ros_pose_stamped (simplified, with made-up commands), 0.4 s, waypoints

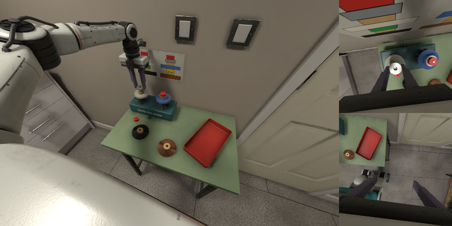R 320 -312 373, 0 0 -100, 0 -100 0, 128. L 585 392 174, 0 0 -100, 6 -100 0, 42. Base. Head 22 48. Camera 143 30 546, 62 25 -74, 38 -93 0
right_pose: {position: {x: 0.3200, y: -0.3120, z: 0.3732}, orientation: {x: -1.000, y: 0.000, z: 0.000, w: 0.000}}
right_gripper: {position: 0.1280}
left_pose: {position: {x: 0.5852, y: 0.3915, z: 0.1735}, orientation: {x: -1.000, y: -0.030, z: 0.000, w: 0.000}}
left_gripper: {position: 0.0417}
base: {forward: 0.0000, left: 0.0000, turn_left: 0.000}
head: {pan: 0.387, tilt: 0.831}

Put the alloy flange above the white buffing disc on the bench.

right_pose: {position: {x: 0.3198, y: -0.3121, z: 0.3732}, orientation: {x: -1.000, y: 0.000, z: 0.000, w: 0.000}}
left_pose: {position: {x: 0.5483, y: 0.3402, z: 0.1825}, orientation: {x: -1.000, y: -0.030, z: 0.001, w: 0.001}}
left_gripper: {position: 0.0318}
base: {forward: -0.0002, left: 0.0000, turn_left: 0.000}
